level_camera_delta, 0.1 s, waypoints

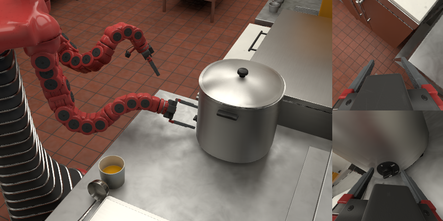R 141 1167 1409, 95 29 -11, -29 71 -64, 80. L -45 1164 1788, 42 90 4, 30 -10 -95, 80. Camera 1227, 1 63 78, 100 -1 0

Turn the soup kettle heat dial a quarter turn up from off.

R451471504500499500500 L500500500500501500500
